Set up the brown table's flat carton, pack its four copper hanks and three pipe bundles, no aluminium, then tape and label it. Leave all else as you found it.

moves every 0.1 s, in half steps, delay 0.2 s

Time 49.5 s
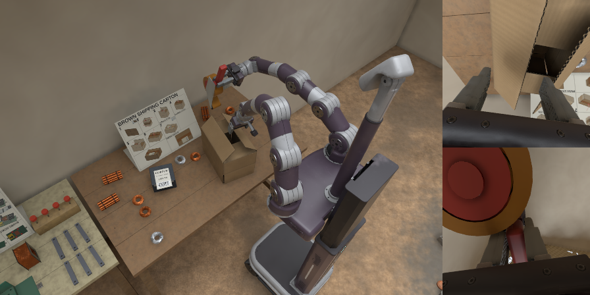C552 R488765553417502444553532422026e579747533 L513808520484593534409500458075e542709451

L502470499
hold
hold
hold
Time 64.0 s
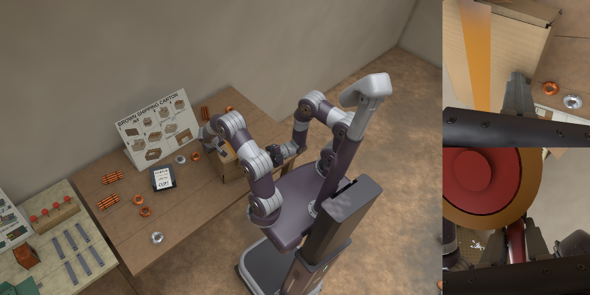C552 R530803463411501455528579445029e584734487 L490826503522590538417538459000e504721446

R494484510481500491500
R503476494482500490500
R510470478484500493500
R509480481491500496500
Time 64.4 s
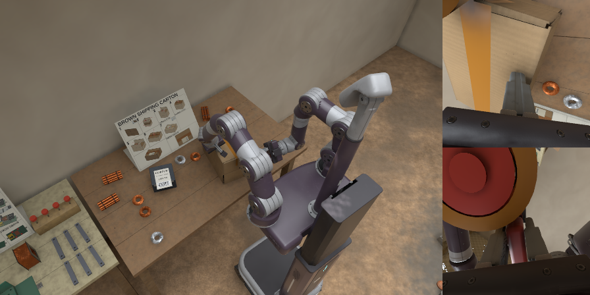C552 R528801466411501455533569436028e585732488 L490826503522590537417538459000e504721446

R502490492
R500496500501500502500
hold
hold
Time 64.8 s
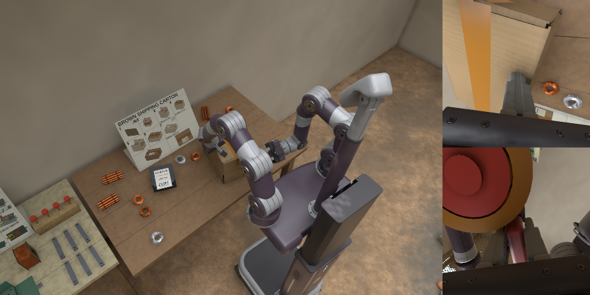C552 R530797463411501455537560429026e586727485 L490826503522590538417538459000e504722446

R502498492510500506500
R506496483520500511500
R510494478526500513500e503498489
R509496481526500513500e496498498
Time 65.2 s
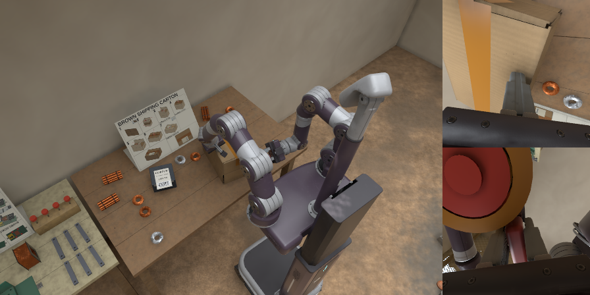C552 R530796463411501455535563431026e586728484 L490826503522590537417538459000e504721446

R501508497523498512500e492510507
R494516513523498512500e492518514
R494508513523500512500 L502516499
R497498506523502512500
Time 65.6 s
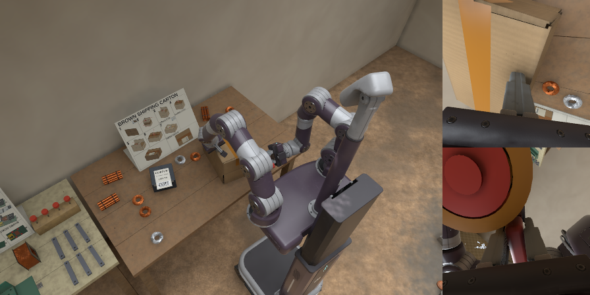C552 R532797460411501455529577443026e586728483 L490826503522590538417538459000e503721446

R497510502518500510500 L502514499
R498530504510500506500
R496540505
R497536506
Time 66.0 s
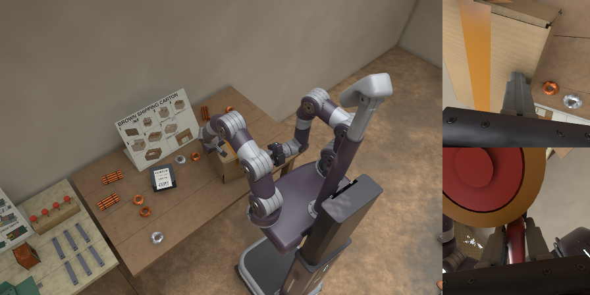C552 R531799461411500455524585453029e585730485 L490826503522590538417538459000e503722446

R494516510499502498500
R491498517492502495500
R491488519489500493500
R491484519486500492500
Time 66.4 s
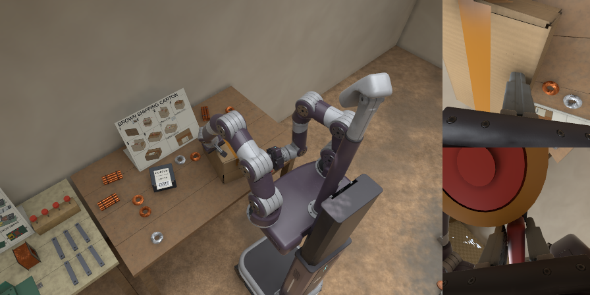C552 R531806462410500455524585452030e582737488 L490826503522590538417538459000e504722446

R490484518484500493500
R490486515482500492500
R491486517482502492500
R494484513482502492500
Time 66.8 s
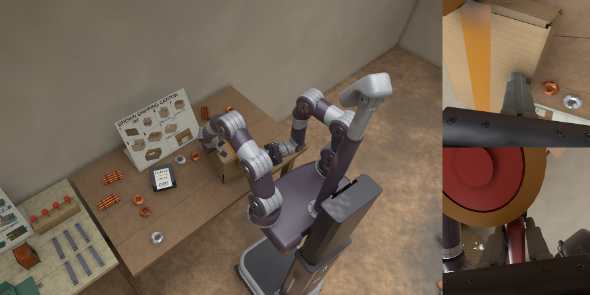C552 R529803465411501455530576443029e583734489 L490826503522590538417538459000e504722446

R501476495483500491500
R510470478484500493500
R509478481491500496500
R504490491
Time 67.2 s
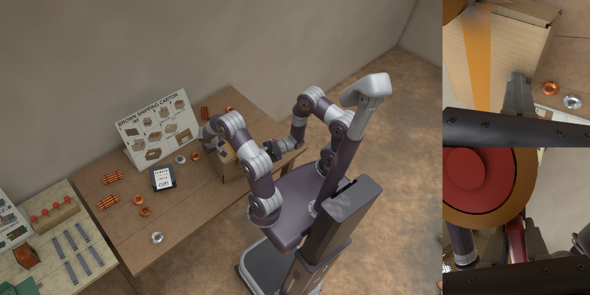C552 R528801468410501456534566433028e583731489 L490826503522590537417538459000e504721446

R499498498501498502500
hold
hold
hold
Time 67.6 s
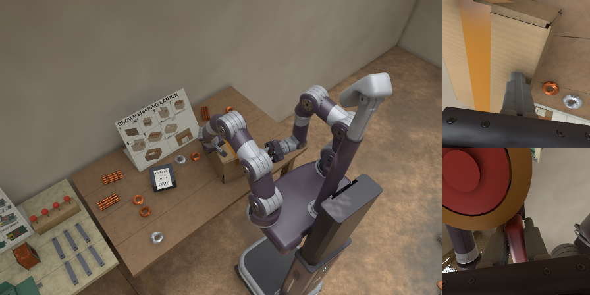C552 R529797464411501455536560429026e584728487 L490826503522590538417538459000e504722446

hold
R498498501
R497498502
hold
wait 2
